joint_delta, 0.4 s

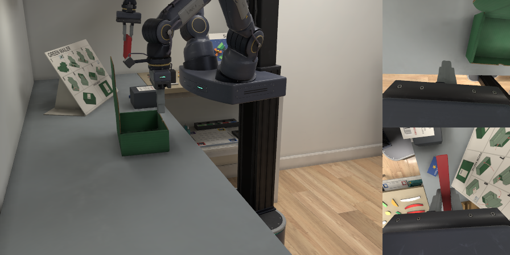R joints 5 -6 -18 116 -23 57 -91, 318 -387 279, 10 -3 -99, 97 -22 11, 18. L joints 20 38 -7 73 -16 61 -33, 519 441 177, 0 0 -100, -27 -96 0, 0. Torso joints 573. Base. Camera 993 1543 530, -44 -84 -33, -88 47 -2

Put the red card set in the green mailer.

R420547616561460457745498 L500500500501500500500502 B500500500
